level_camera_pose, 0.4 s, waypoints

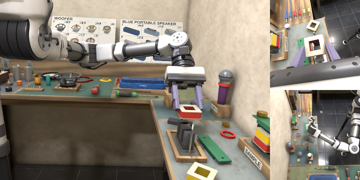R 159 209 562, 3 71 -71, -100 1 -4, 54. Base. Camera 329, 1 29 96, 100 -5 0
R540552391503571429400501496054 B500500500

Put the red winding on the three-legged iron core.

R539558390502571429400501497044
